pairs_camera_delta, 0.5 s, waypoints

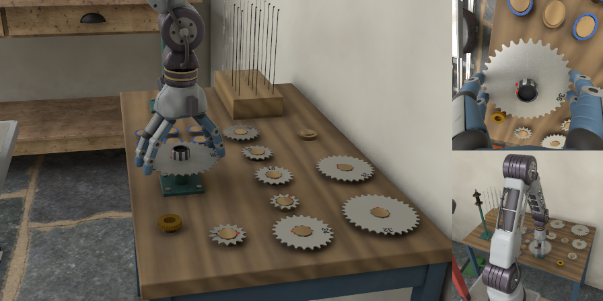R -86 12 1050, -3 90 43, 85 -20 49, 126, tips 19 -77 144, 18 76 144, -18 77 144, -18 -77 144. Base. Camera 519, 1 -91 -42

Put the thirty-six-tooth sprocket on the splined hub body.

position x=+0 y=+14 z=+7 rotation rx=+0.0 ry=+0.0 rz=+0.0 grip=-5 thumb thumb_x=+0 thumb_y=+3 thumb_z=+1 index index_x=+0 index_y=-5 index_z=+2 middle middle_x=+0 middle_y=-5 middle_z=+2 ring ring_x=+0 ring_y=+5 ring_z=+2 | base forward=+0 left=+0 turn_left=+0.0
